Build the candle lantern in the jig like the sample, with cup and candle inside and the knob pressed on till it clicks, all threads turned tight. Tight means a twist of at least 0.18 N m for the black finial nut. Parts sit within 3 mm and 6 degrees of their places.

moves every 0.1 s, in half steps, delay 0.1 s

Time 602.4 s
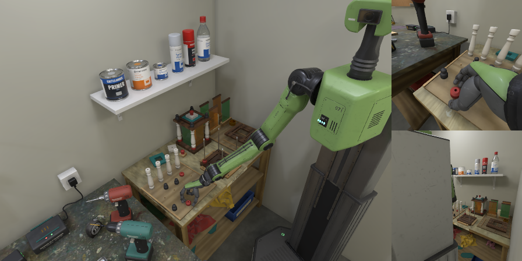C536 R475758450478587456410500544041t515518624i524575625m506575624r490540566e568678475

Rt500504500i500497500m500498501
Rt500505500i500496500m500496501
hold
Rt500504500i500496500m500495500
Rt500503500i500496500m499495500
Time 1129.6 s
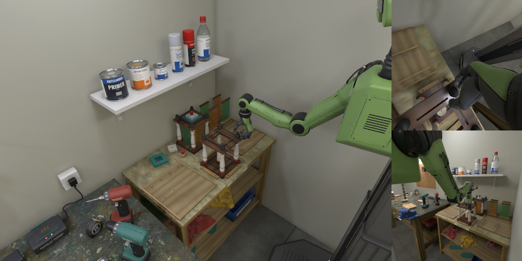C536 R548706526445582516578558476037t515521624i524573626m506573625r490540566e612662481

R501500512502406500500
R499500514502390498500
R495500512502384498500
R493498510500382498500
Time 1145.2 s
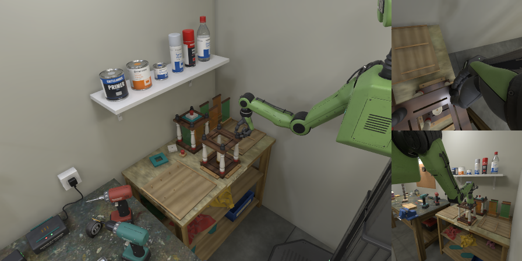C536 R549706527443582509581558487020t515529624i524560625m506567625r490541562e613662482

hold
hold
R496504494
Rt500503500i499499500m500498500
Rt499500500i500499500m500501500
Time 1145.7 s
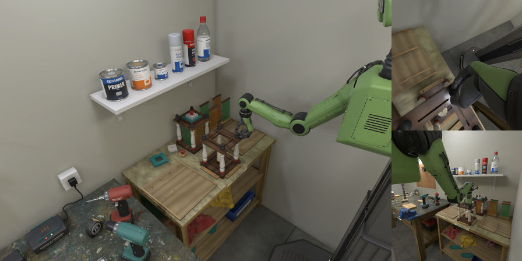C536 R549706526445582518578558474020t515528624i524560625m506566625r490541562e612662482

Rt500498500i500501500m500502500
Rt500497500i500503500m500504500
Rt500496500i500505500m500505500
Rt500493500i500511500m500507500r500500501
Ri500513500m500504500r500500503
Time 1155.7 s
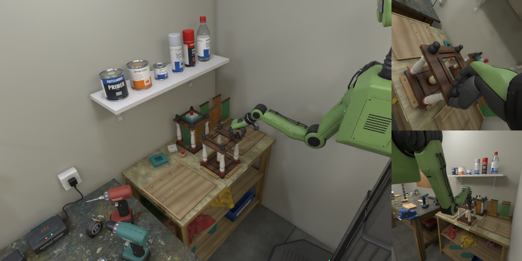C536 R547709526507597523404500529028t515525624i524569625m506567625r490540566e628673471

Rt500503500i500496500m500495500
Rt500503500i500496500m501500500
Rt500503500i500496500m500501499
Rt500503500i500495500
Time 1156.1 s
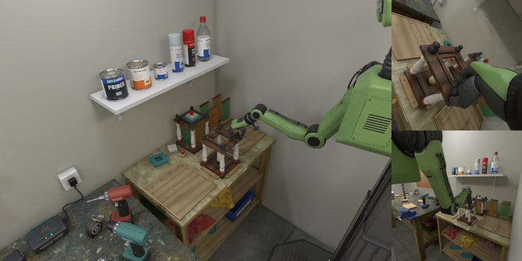C536 R547709526506597523404499529023t515527624i524565625m506565626r490540566e628673471

Rt500499500i499500500m500498500
Rt501509497i499495498m500493498r500500499
Rt502519494i498491496m500489496r500500497
R502502500
Ri499491498r500500497
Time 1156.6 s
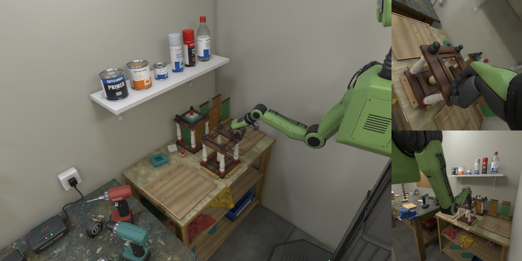C536 R547710526507597523404500529019t515529623i524563625m506564625r490540565e628673471

R502500500498502500500t502518495i499491498m499490497r500500497
R500500500494508500500t502520494i498489497m499489496
R500500502490514502500t502523492i498488496m499487495r500500497
R502500504486520505500t503524491i498488496m500486494r500501497
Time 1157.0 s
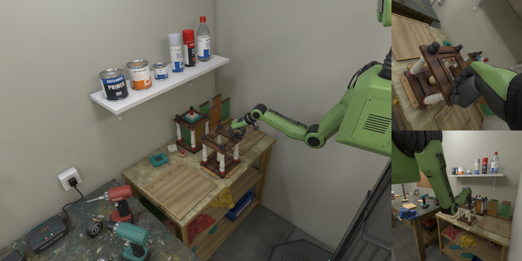C536 R547709526507597521405500531018t515530624i524563625m506564625r490540561e628673472

R502500504484526507500
R502500504482528509500r500501497
R502500504482528509500t506524491
R502500506482530509500
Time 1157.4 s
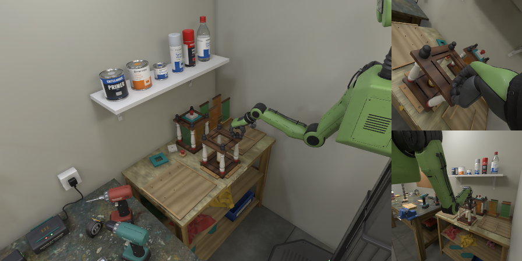C536 R547710526504600508413500549017t512531623i525562625m506564625r490541557e628673473

R504500506485530511500t508524491i497488496r500501499
R504500504485528513500
R504500504485528513500
R504500504485528513500t511524491r500501500
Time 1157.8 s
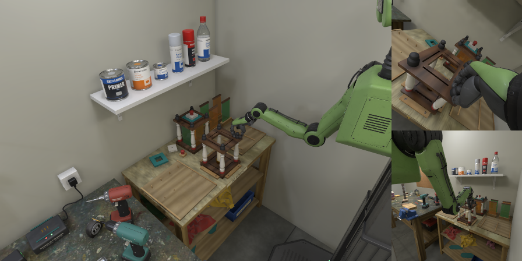C536 R547710526498600498423500564017t510531623i525562625m507564625r490542556e629673474

R504500502487528515500
R504500502487528515500
R504500502489524513500t513524491i497487495
R504500502493518510500
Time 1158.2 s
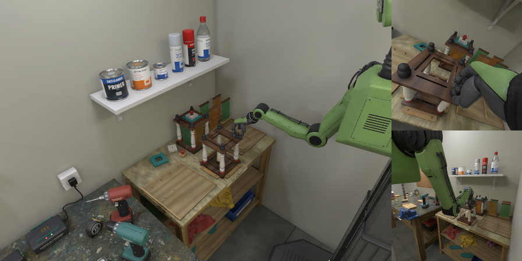C536 R547710526486598489438500578017t510531623i525562625m507564625r490543556e631674474

R502500500494512506500
hold
Rt514524491
hold
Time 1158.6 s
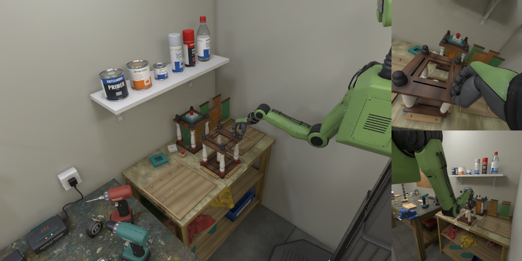C536 R547710526480597486445500583017t511531623i525562625m507564625r490543556e633674474

hold
Rt508513496i498493497m499492497
Rt499500500i500499500m500499500
Rt500499500i500501500m500501500
Rt500498500i500503500m500503500
Rt501497500i500504500m500504500
Rt502492500i500509500m500508500r500499502
Rt503492501i499508500m500509500r500499505
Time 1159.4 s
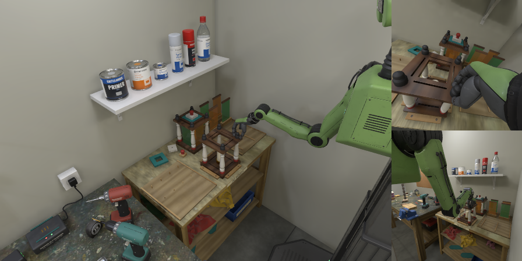C536 R547709526480597486445500583023t510528623i525566625m507567625r490543556e632674474

Rt503494501m500509500r500499505
Rt503498501i499502500m499506500r500499505
Rr500499505
Rt501500500r500499504
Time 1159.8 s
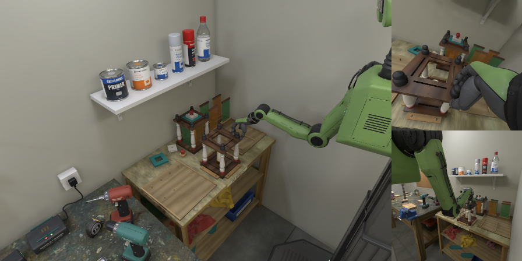C536 R547709526480597486445501583039t514520624i524573625m507576625r490542561e633674474

Rm500500501r500499503
hold
Rm500499501
Rm500498500
R500494500
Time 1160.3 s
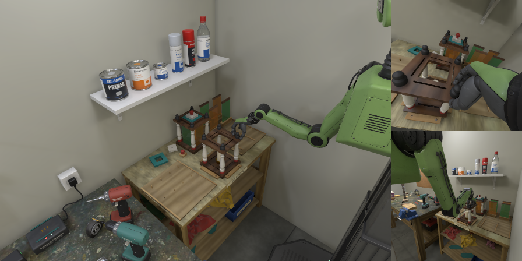C536 R547709526480597487445500583040t515520624i524574625m506576626r490540566e633674474

R500482500m500498500
R498468500m500498500
R500460498
R496448500
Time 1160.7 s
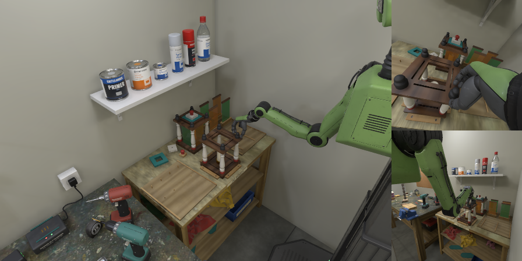C536 R547705526480597487445500584038t515520624i524574625m506574625r490540566e632674474

R488432505502498500500
R469424514504494500500
R439432525506486496500
R416442534510480494500
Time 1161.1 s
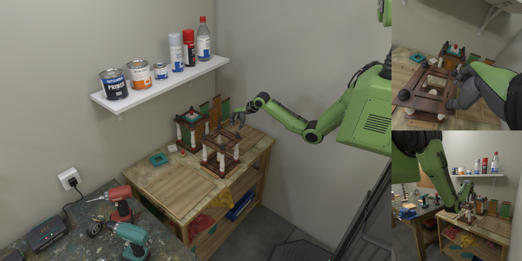C536 R541689529482598488441499581038t515520624i524573625m506573625r490540566e623669479

R404450539512476493500
R404454535514474493500
R407452529514472493500
R423456520512476495500
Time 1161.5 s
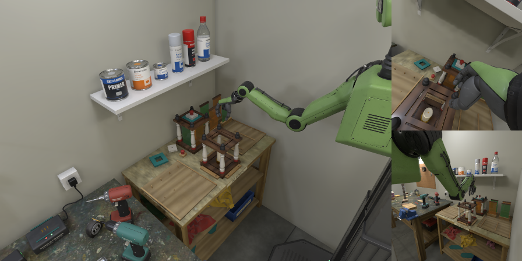C536 R523681536488599493429496570038t515520624i524573625m506573625r490540566e609658485

R443466513510482496500
R466480506506488498500
R486490503
hold
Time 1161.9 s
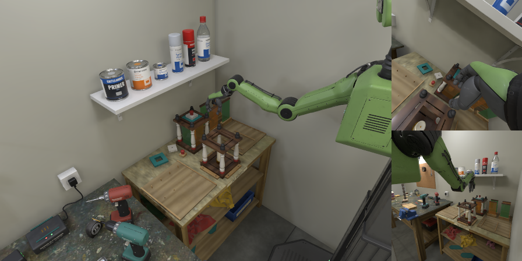C536 R513674539492600498421495561038t515520624i524573625m506573625r490540566e598645489

hold
hold
R500510500e502512500
R500526500e500528500
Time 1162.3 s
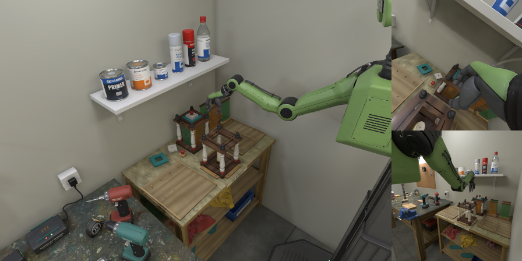C536 R513674539491600498421495561038t515520624i524573625m506573625r490540566e598645489

R500544500e502542500
R500552502e502546500
R500554500e502548498
R500550500e502548498
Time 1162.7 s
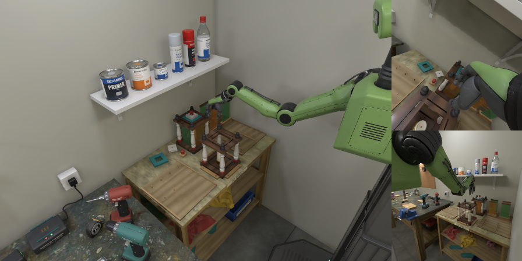C536 R513685539491600498421495561038t515520624i524573625m506573625r490540566e598656489

R500544498e500546500
R500532500e498542500
R500516500e498526500
hold
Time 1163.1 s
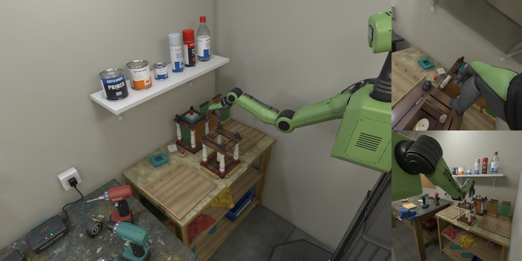C536 R513692539491600498421495561038t515520624i524573625m506573625r490540566e598663489

hold
hold
hold
hold
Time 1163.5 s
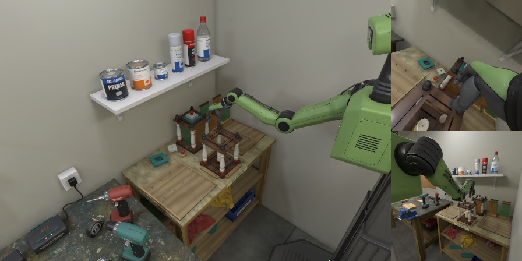C536 R513692539491600498421494561038t515520624i524573625m506573625r490540566e598664489

B500500493
B500500480
R502500502 B500500463
B500500448
B500500437
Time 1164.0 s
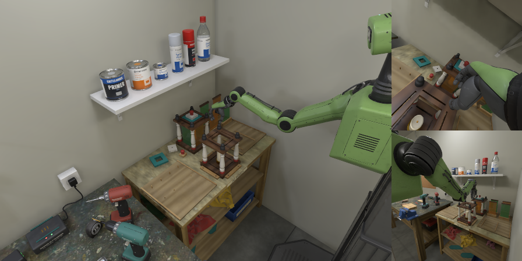C536 R523693548492600499425495566038t515520624i524573625m506573625r490540566e606664494

R502500502 B500500430
R502500500500500500500 B500500428
B500500430
B500500436
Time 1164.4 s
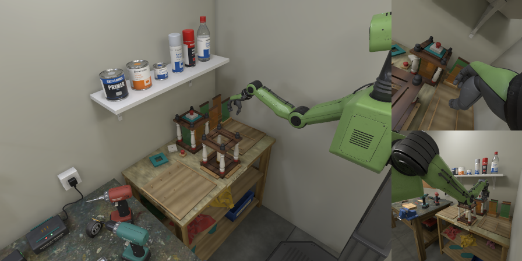C536 R550693568491600500438495579038t515520624i524573625m506573625r490540566e620664499

B500500447
R498500498 B500500460
B500500477
R496500498 B502500492
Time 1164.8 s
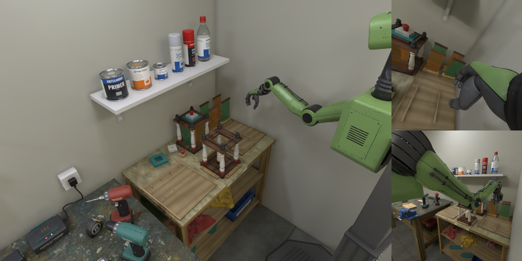C536 R577693581491600501452495587038t515520624i524573625m506573625r490540566e635664502

R496500500 B510500500
R496500502 B524500501
B538500501
B550500500
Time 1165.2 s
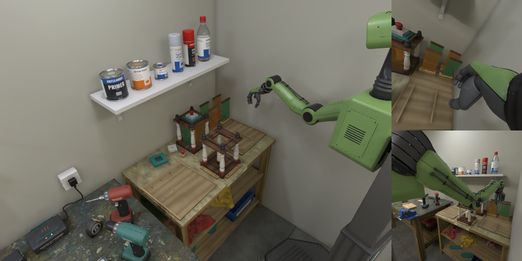C536 R578691585491600502453494588038t515520624i524573625m506573625r490540566e634664506

B558500500
B562500500
B563500500
B560500500
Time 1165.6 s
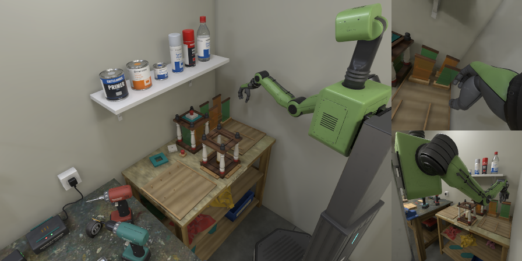C536 R565693606491600501453495588038t515520624i524573625m506573625r490540566e621664525

B553500499
B543500499
B531500500
B517500500
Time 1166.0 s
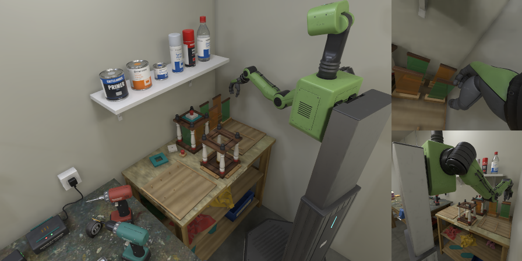C536 R553693626492600501453495588038t515520624i524574625m506573625r490540566e610663545

B505500505
B500500519
R502496494 B499500538
R496500498502498500500 B500500553
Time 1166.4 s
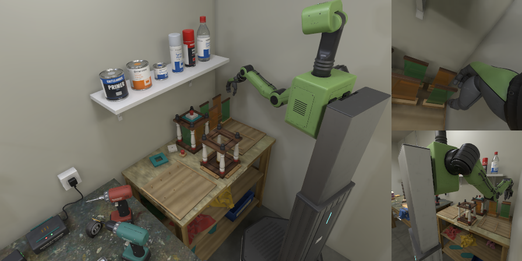C536 R545692626491600501450494586038t515520624i524573625m506573625r490540566e602664548

R492504502 B500500556
B500500548
B500500530
hold
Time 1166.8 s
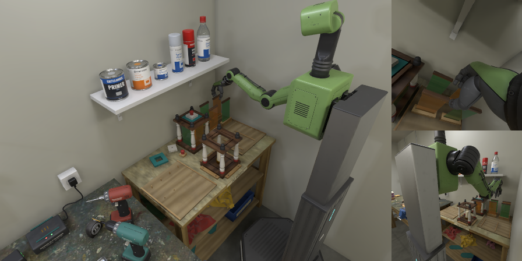C536 R521693615491600501438494578038t515520624i524574625m506573625r490540566e591664545

R508498502
hold
hold
R496500498
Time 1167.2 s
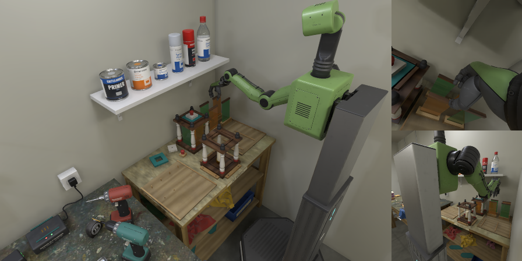C536 R519692613491600501437494577038t515520624i524573625m506573625r490540566e590664545

hold
hold
hold
R500508504500498498500t500505500i500495500m500495500
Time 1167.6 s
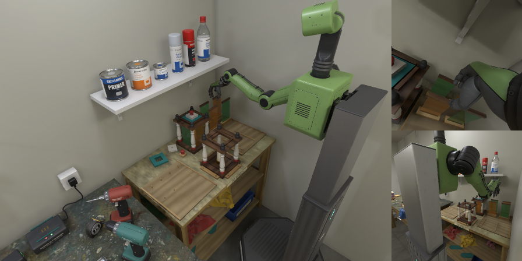C536 R519692613491600501437494577038t515520624i524573625m506573625r490540566e590664545

R500516506498498494500
R502528510495496488500i500495500m500495500
R507534512497492486500t501503499m500498499
R507530512497492488500t501511498i499494499m500494498r500500498
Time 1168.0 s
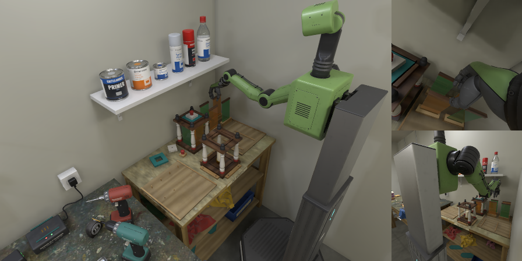C536 R519696614496600499435498576029t515525624i524569625m506569625r490540566e589662546

R506522508498494490500t500503500i500498500m500498500r499500500
R502510504t501508498i499496499m500496499r500500498
Rt500495501i500502500m500502501r500500501
hold
